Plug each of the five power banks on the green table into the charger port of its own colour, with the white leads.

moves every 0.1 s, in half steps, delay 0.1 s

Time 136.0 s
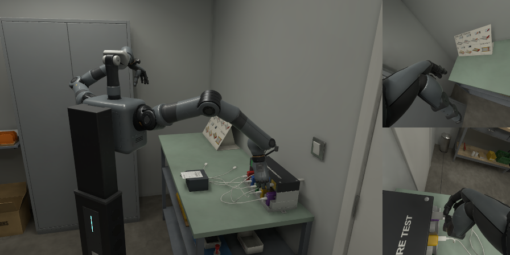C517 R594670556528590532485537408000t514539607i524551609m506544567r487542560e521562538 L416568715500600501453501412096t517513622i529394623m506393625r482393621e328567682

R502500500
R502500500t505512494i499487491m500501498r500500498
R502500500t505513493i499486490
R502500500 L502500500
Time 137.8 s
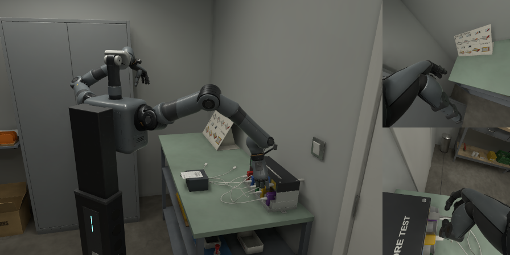C517 R591666555529590532486537408012t517527607i526566609m506543575r487540567e520556540 L417568715500600501453501412096t517513622i529394623m506393625r482393621e328567682

R469474561496486500500e489468525
R476496594496480500500
R478512610494478501500 L500500502
R480514612494478499500
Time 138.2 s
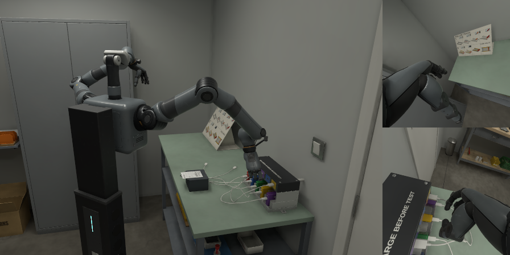C517 R584663574524591533499534406012t517527607i526566609m506543575r487540567e519552545 L416568715500600501453501412096t517513622i529394623m506393625r482393621e328567682

R481512602496480500500e527584459
R482506589496482498500e526630432 L500500498
R484504587496482496500e525648454
R479510602496480496500e524630499
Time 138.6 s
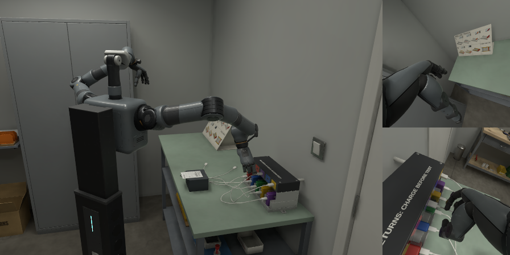C517 R579665594521592533513531406012t517527607i526566609m506543575r487540567e524576535 L416568715500600501453501412096t517513622i529394623m506393625r482393621e328568682

R468516611496478498500e525600531
R461518614496476498500e521588551
R456520610494476495500
R450522603496478496500
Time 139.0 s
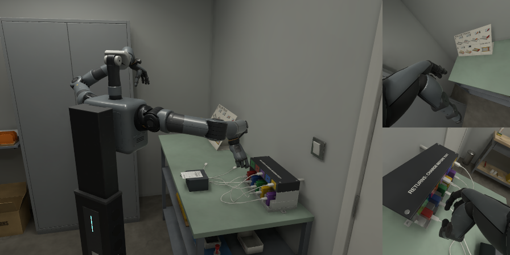C517 R571669618517593533529527408012t517527607i526566609m506543575r487540567e529596545 L417568716500600501453501412096t517513622i529394623m506393625r482393621e328567682

R445524595496478496500
R442528590496478496500
R438530588496478496500
R434532585496480496500
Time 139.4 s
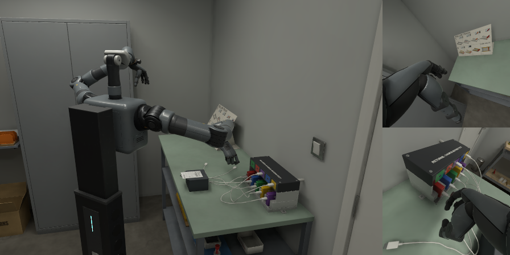C517 R558674638514593532545523414012t517527607i526566609m506543575r487540567e530607559 L416568715500600501453501412096t517513622i529394623m506393625r482393621e328567682

R430534583498480496500
R427536578498480498500
R425536578498480498500 L500498498
R425534576498480496500e486520575
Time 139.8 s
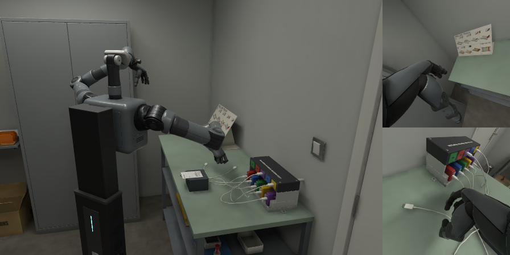C517 R542682655512594533558520421012t517527607i526566609m506543575r487540567e527615574 L416568715500600501453501412096t517513622i529394623m506393625r482393621e328567682

R427534574498480496500e485508577
R434532571498480496500e482506574
R441530562498484496500e480502568
R455530547498488498500e482500556
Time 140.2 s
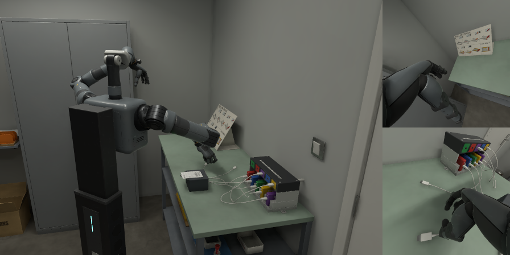C517 R528689670511594533569516430012t517527607i526566609m506543575r487540567e523617590 L416568715500600501453501412096t517513622i529394623m506393625r482393621e328567682

R470530531500490498500e484504538
R486528515
R496520504
R500510500
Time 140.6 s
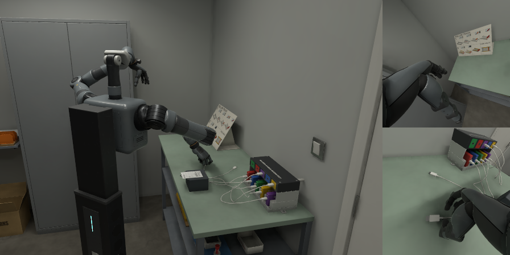C517 R523695675510594533572516433012t517527607i526566609m506543575r487540567e520618596 L416568715500600501453501412096t517513622i529394623m506393625r482393621e328567682

hold
hold
hold
R504512498
R510526499500502500500
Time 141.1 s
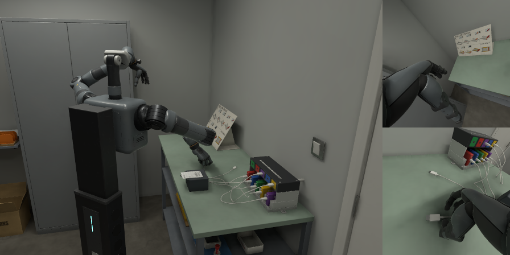C517 R524696675510594533572516433012t517527607i526566609m506543575r487540567e520619596 L416568715500600501453501412096t517513622i529394623m506393625r482393621e328567682

R508528501
R502522500
R500512500
hold
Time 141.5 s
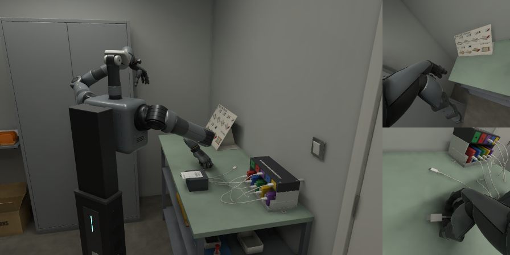C517 R525700675511594533572516432011t517527607i526566608m506543575r487540567e518620596 L417568715500600501453501412096t517513622i529394623m506393625r482393621e328567682

Ri500500501
hold
R498504502500500502500t500502500i500498501
R498504500t500504500i500496501
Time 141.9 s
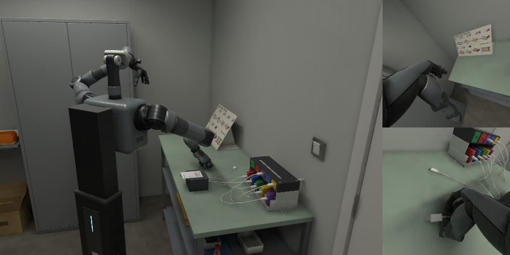C517 R525701675511594533572515432011t517527607i526565608m506543575r487540567e518620597 L416568715500600501453501412096t517513622i529394623m506393625r482393621e328567682

R496504502t500504500 L500500502
Rt500503500i500496500
Rt500502500i500496500
Ri500496500
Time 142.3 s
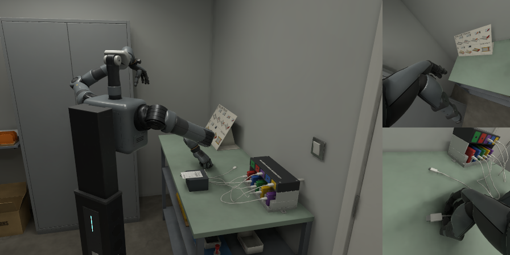C517 R525701675511594533572516432005t518531607i525561608m506543575r487540567e518620597 L416568715500600501453501412096t517513622i529394623m506393625r482393621e328567682

Rt500502500i500496501
Rt500503500i500496501 L500500500
Rt500503500i500496501
R498504500t500504500i500496500
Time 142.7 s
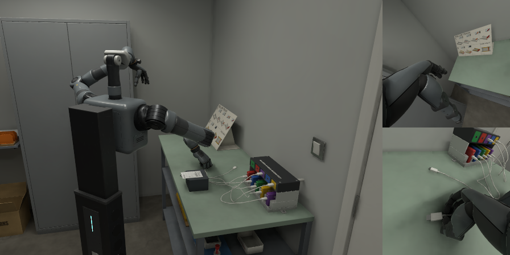C517 R525701675511594533572516432000t518534607i525556608m506543575r487540567e518620597 L416568715500600501453501412096t517513622i529394623m506393625r482393621e328567682

Rt500504500i500496500
Rt500504500i500496500
Rt500499500i500500501 L502500500
Rt500503498i500497498m500500499r500500499
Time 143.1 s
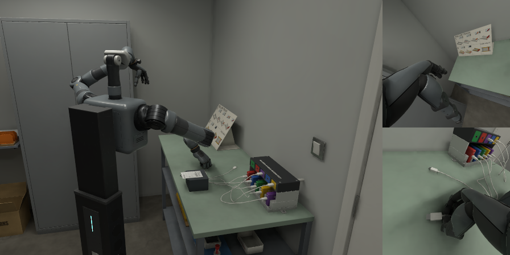C517 R525701675510594533572516432000t518537608i524552609m506543575r487540567e518620596 L416568715500600501453501412096t517513622i529394623m506393625r482393621e328567682

R500502500t500504498i500496498m500500498r500500498
R500494500m500500497
R500482500r500501498
R500466502m500500498r500501498
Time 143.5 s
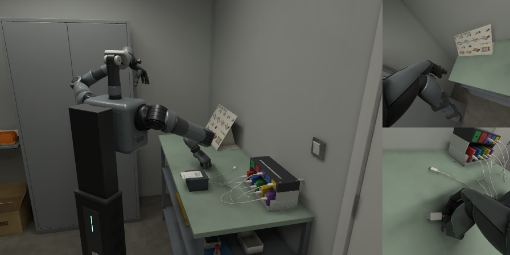C517 R525701675510594533572516432000t517537607i524552608m506544573r487540565e519620596 L417568715500600501453501412096t517513622i529394623m506393625r482393621e328567682

R500456500m500500498r500500498
R500454498r500500498
R500458500m500500498r500500498
R500474500
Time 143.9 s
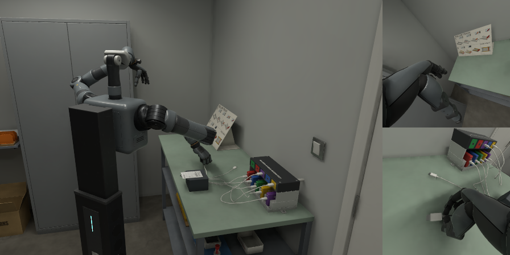C517 R525692675510594533572516432000t517537607i524552608m506544570r487541563e521616595 L416568715500600501453501412096t517513622i529394623m506393625r482393621e328567682

hold
hold
hold
R508488479500506500500
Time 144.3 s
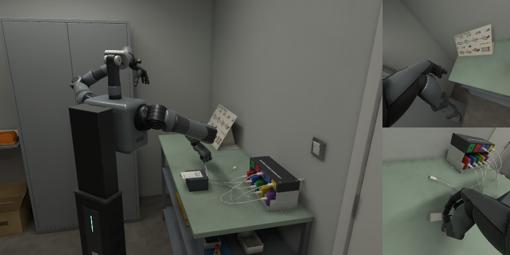C517 R525689675510594533572516432000t517537607i524552608m506544569r487541561e522615595 L417568715500600501453501412096t517513622i529394623m506393625r482393621e328567682

R517474456500512500500
R526460430500520502500
R532450413500524502500
R537446405500526502500e527470422
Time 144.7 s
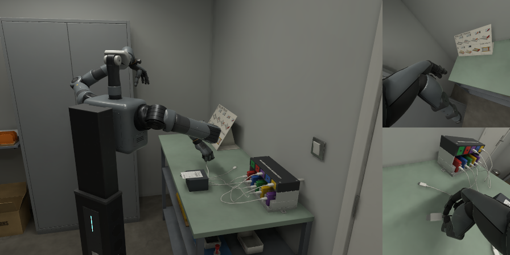C517 R529682664513594532564517425000t517537607i524552608m506544569r487541561e526612588 L416568716500600501453501412096t517513622i529394623m506393625r482393621e328567682

R537444405498528502500
R535446405498530502500
R537446403500528502500m500500501
R537452399500528502500r500500501
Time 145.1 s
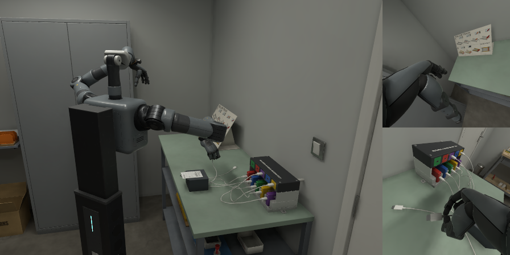C517 R538669641519594528545517412000t517537607i524552608m506544569r487541561e532601566 L417568716500600501453501412096t517513622i529394623m506393625r482393621e328568682

R537456397500530502500
R540466396500532502500m500500501
R542474396498532502500r500500501
R542482394498530502500
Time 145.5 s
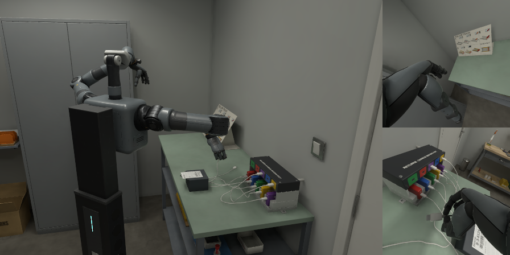C517 R547662618524594523523518404000t517537607i524551608m506544570r487541562e531587550 L417568715500600501453501412096t517513622i529394623m506393625r482393621e328568682

R540488394500530502500
R540498394500532502500r500500499
R542506392500532502500m500500499
R542512392500532502500
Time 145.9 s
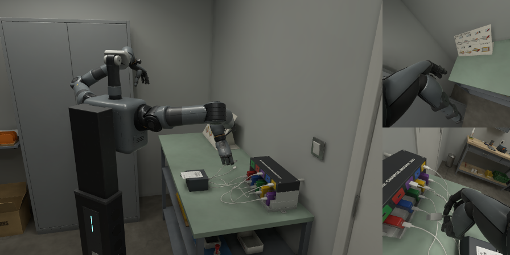C517 R557661595527595517500518402000t517537607i524551608m506544570r487541562e525569539 L416568715500600501453501412096t517513622i529394623m506393625r482393621e328568682

R542514394502530502500m500500498r500500499
R539514400502528500500
R538512408500528500500
R540518430500522502500
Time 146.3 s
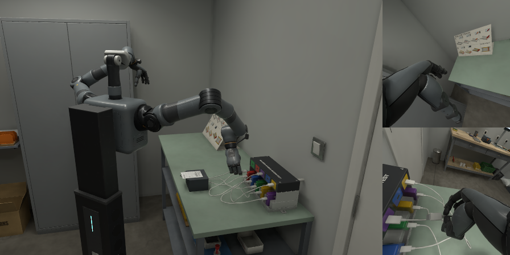C517 R566664573530595512478519404000t517537607i524552608m506544568r487541561e520558538 L417568715500600501453501412096t517513622i529394623m506393625r482393621e328568682

R541522452500514502500
R535522478500508500500
R525518495
R514510502
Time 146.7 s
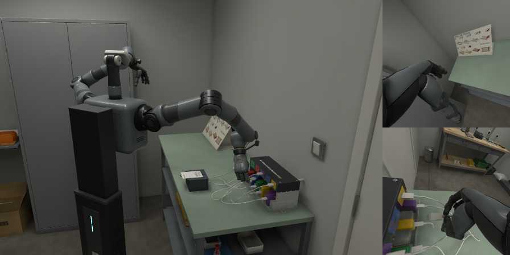C517 R573668566530595510471519406000t517537607i524552608m506544568r487541561e522563537 L417568715500600501453501412096t517513622i529394623m506393625r482393621e328568682

hold
hold
hold
R500500500
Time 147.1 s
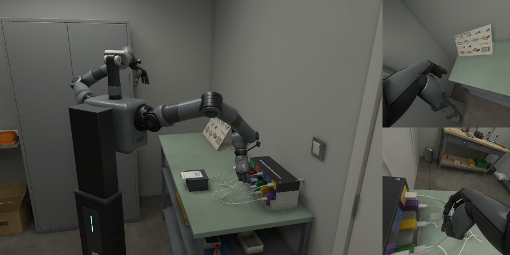C517 R574669567530595510471519406000t517537607i524552608m506544568r487541561e522563537 L416568715500600501453501412096t517513622i529394623m506393625r482393621e328568682

hold
R504500500
R516500504500500502500
R527502507502500502500
R538502506504498502500
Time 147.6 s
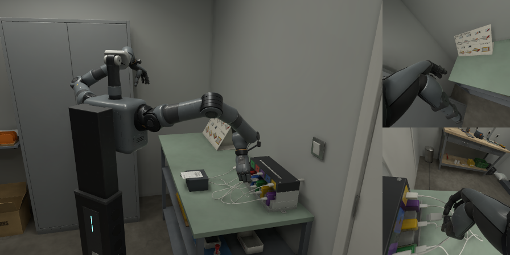C517 R576669567530595510471519406000t517537607i524552608m506544568r487541561e523566537 L416568715500600501453501412096t517513622i529394623m506393625r482393621e328568682

R540502506504498504500
R536502506
R531502507
R524500505
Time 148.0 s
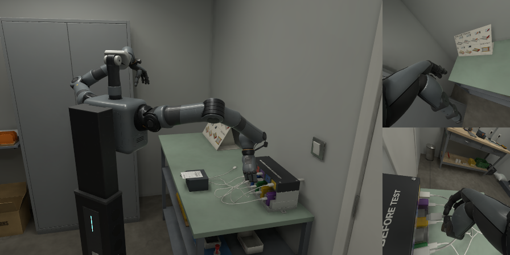C517 R584670569527596512471520406000t517537607i524552608m506544568r487541561e525572538 L417568715500600501453501412096t517513622i529394623m506393625r482393621e328568682

R516498504502500500500
R514498504
R513500506
R513500506
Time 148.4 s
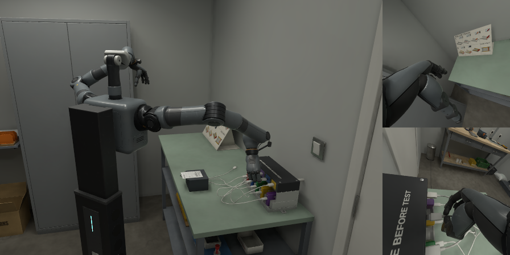C517 R588670570527596513471520406000t516537607i524552609m506544568r487541561e526575539 L416568715500600501453501412096t517513622i529394623m506393625r482393621e328568682

R514498504t502504498i500496498
R512500503t502505498r500501499
Ri500495497
R510500503t503506498i500494497 L502500500
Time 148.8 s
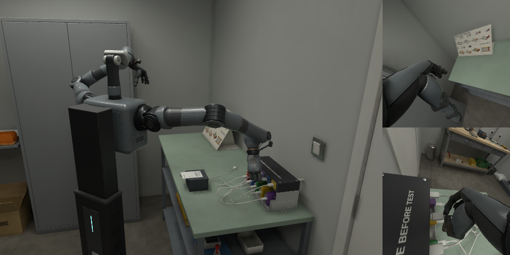C517 R589670570527596512471520406000t516538607i524552609m506544568r487541561e526576539 L416568715500600501453501412096t517513622i529394623m506393625r482393621e328568682

Rt503506497i500493496
Rt503507497
R510500505500498498500i499492495
R513500506500496498500t503508496i499491495m500501499
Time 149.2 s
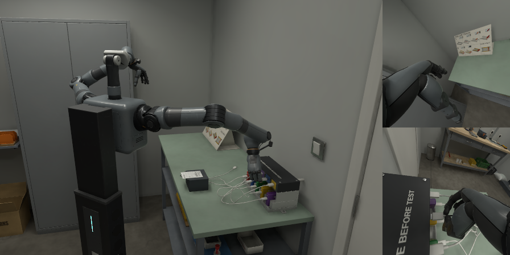C517 R589669570527596512471520406000t516539607i524552609m506544568r487542560e526576539 L416568715500600501453501412096t517513622i529394623m506393625r482393621e328567682

R519500506500496500500
R523498507500496500500t503509495i499489494r500500499
R529498509
R533500512t503510495i499488493m500500499r500500499 L510502503
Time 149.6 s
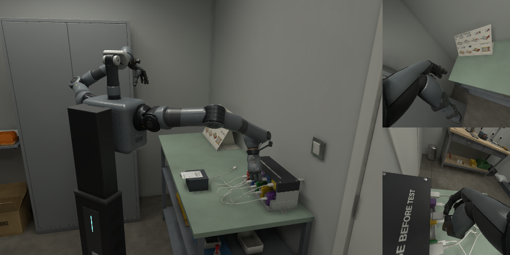C517 R589669570526596512473519406000t515539607i524553609m506545567r487542560e527577540 L415568715500600501453501412096t517513622i529394623m506393625r482393621e328567682

R533502514
Rt504511494i499487492m500500498r500500499
hold
R521502506t504512493i499485491r500501499
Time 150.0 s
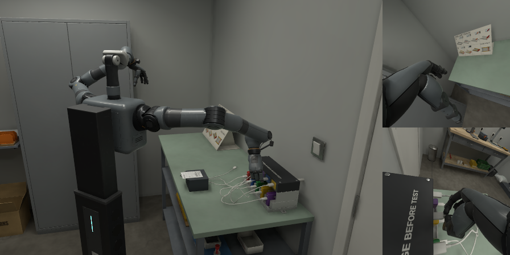C517 R590669571526596512473519406000t515540607i524553609m506545566r487542559e527579540 L415568715500600501453501412096t517513622i529394623m506393625r482393621e328568682

R514502504
R508502501t504513492i499484490m500500499r500501499
R504502498
hold
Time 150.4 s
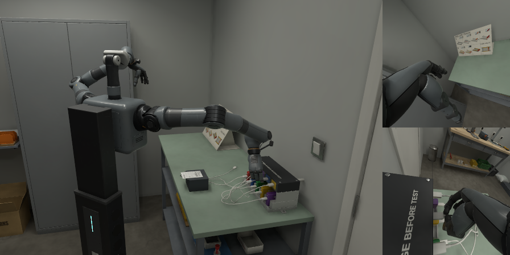C517 R590669571527596512474520406000t515540607i524553609m506545565r486543558e527576540 L416568715500600501453501412096t517513622i529394623m506393625r482393621e328567682

R502500498 L504500500
L504500500
hold
Rm500500499r500500499
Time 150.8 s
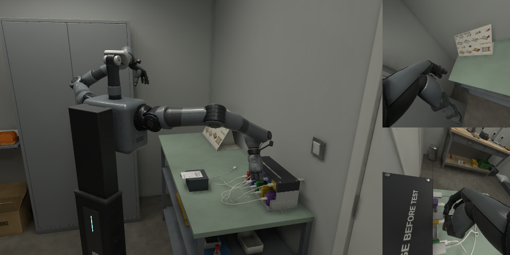C517 R590669571527596513474520406000t515540607i524552609m506545565r486543557e526576539 L416568715500600501453501412096t517513622i529394623m506393625r482393621e328568682

Rt503508494i499491493m500500501r500499501
Rt502497499i500503498m500500506r500499505
Rt502489500i501512499r500497508
R502500500t502487501i501514500m500499508r500498507
Rt502487502m500500505r500499505
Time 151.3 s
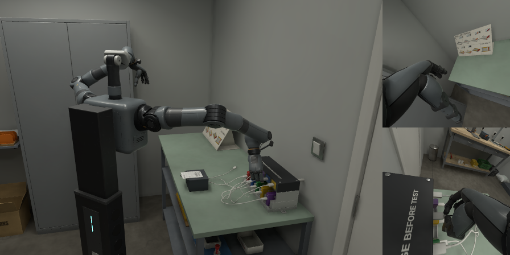C517 R590669571527596513474520406000t516535606i525559608m506544570r487541563e526576539 L416568715500600501453501412096t517513622i529394623m506393625r482393621e328568682

Rt502490502i500504501m500500504
hold
R500500500t500501500
R490488499t500503499
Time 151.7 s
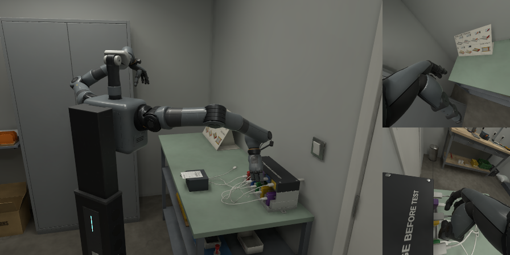C517 R591669570527595513474520406015t518523608i526566609m506544575r487540567e526576539 L417568715500600501453501412096t517513622i529394623m506393625r482393621e328568682

R480476496
R470458499500496500500 L498500500
R463442506500488502500
R461434528500466502500
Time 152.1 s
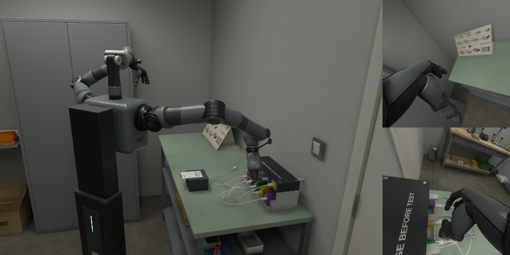C517 R587664570527595513475520405012t518526607i526566609m506544575r487540567e525570538 L417568715500600501453501412096t517513622i529394623m506393625r482393621e328568682

R460434552498446504500
R459434564497436506500
R461434566497434506500
R461436566496434504500
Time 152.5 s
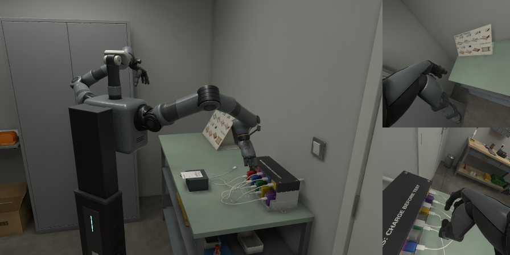C517 R577648581517596521515519403012t518526607i526566609m506544575r487540567e516551538 L417568715500600501453501412096t517513622i529394623m506393625r482393621e328568682

R458440568496434504500
R457446566496434504500
R455454565496434504500
R449468563496434502500e479484490
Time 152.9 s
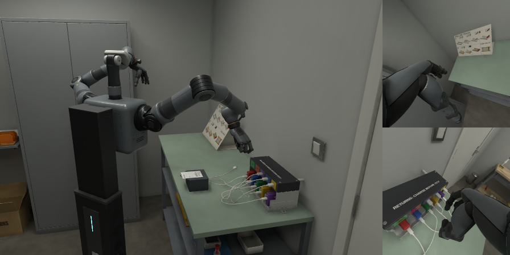C517 R567636596504597522559516421012t518526607i526566609m506544575r487540567e510544537 L416568715500600501453501412096t517513622i529394623m506393625r482393621e328568682

R445484562496434502500
R437504559496432502500
R431522557496434500500
R426542552496438500500
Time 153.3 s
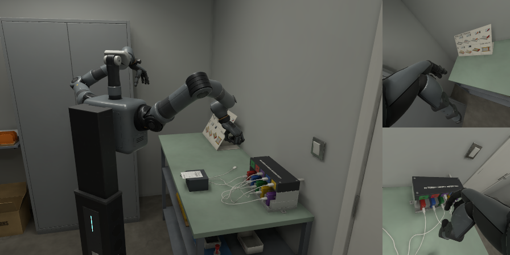C517 R554634609493598518590514459012t518526607i526566609m506544575r487540567e509543536 L416568715500600501453501412096t517513622i529394623m506393625r482393621e328568682

R422560548496440500500
R425572542498446498500
R426580536498452498500
R426582534498452498500
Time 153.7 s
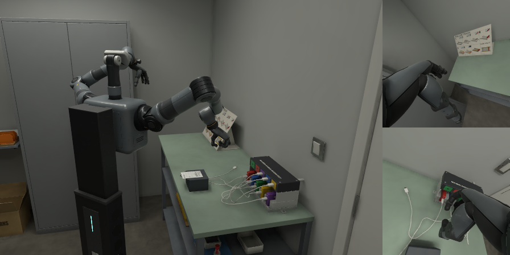C517 R537648618488599511599512501012t518526607i526566609m506544575r487540567e516552538 L416568715500600501453501412096t517513622i529394623m506393625r482393621e328568682

R426582532498452498500
R426580534498454498500
R426580534498454498500
R426582534498454498500
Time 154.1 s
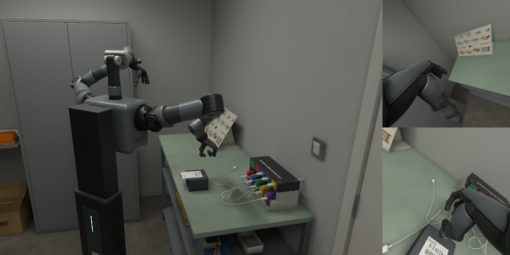C517 R521665625487599504593511535012t518526607i526566609m506544575r487540567e526574540 L417568715500600501453501412096t517513622i529394623m506393625r482393621e328568682

R426580534498454496500
R428576532498456496500
R437570527500460496500
R449562523500468498500
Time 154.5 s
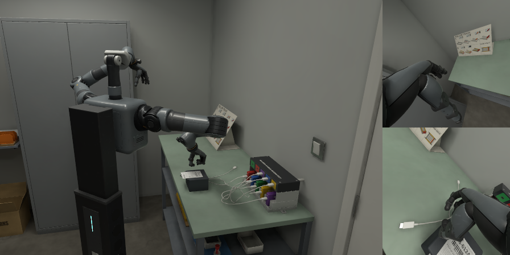C517 R505682632489599498576510564012t518526607i526566609m506544575r487540567e529596545 L417568715500600501453501412096t517513622i529394623m506393625r482393621e328568682

R462554516500476498500
R479542510500486500500
R490530503
R498516500
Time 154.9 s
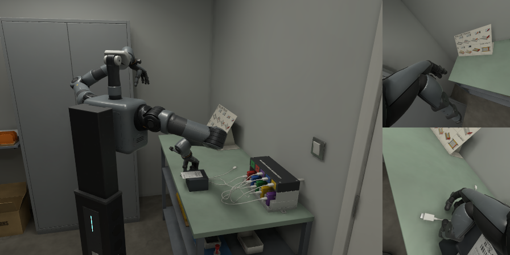C517 R498693635490599497566509575012t518526607i526566609m506544575r487540567e528605547 L416568715500600501453501412096t517513622i529394623m506393625r482393621e328568682

hold
hold
hold
R497516506500496500500
